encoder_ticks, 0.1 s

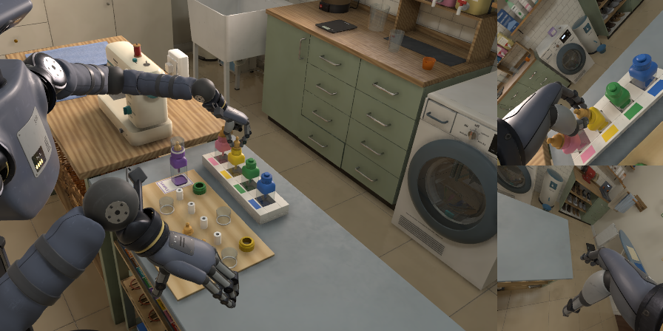R joints 41 75 -13 118 72 -90 31, 473 -385 378, 0 0 -100, 100 0 0, 96, tips 15 -12 123, 21 106 124, 4 106 125, -13 107 122, -28 104 102. L joints 36 60 -37 96 42 -66 43, 583 411 161, 1 0 -100, -97 -26 -1, 15, tips 15 -31 124, 24 -60 125, 6 -62 125, -10 -43 56, -22 -42 51. Torso joints 818. Base. Camera 507 -902 987, 7 82 -57, 100 -6 4
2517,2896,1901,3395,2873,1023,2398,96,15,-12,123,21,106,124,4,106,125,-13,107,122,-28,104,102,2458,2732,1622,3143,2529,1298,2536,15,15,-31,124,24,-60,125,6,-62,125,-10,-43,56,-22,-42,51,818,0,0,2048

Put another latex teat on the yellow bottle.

2519,2895,1900,3395,2872,1022,2398,96,15,-12,123,21,106,124,4,106,125,-13,107,122,-28,104,102,2454,2731,1620,3141,2528,1301,2536,1,16,-41,121,23,-54,123,6,-59,124,-10,-44,56,-21,-41,51,818,0,0,2048
